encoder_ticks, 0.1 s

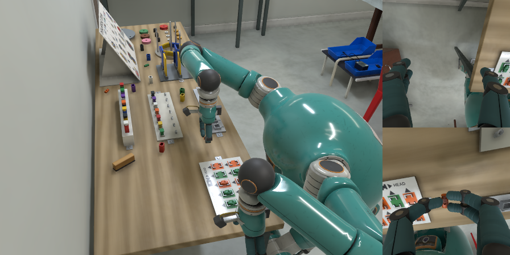R joints 139 69 -66 130 -62 97 10, 369 -115 859, 1 -1 -100, -10 -99 1, 6, tips 0 -14 130, 12 8 131, -12 9 131. L joints 135 110 -64 119 -60 112 -44, 388 361 915, -1 0 -100, 0 -100 0, 126, tips 0 75 145, 12 -74 147, -12 -74 147. Torso joints 231. Base. Camera 608 800 1640, -16 -77 -61, -98 20 0
3624,2836,1301,3524,1344,3149,2167,6,0,-14,130,12,8,131,-12,9,131,3583,3302,1316,3398,1360,3317,1545,126,0,75,145,12,-74,147,-12,-74,147,231,0,0,2048

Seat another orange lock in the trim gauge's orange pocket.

3648,2711,1303,3538,1344,3112,2247,0,0,-6,124,12,0,127,-12,3,127,3583,3302,1316,3398,1361,3316,1545,126,0,75,145,12,-74,147,-12,-74,147,230,0,0,2048
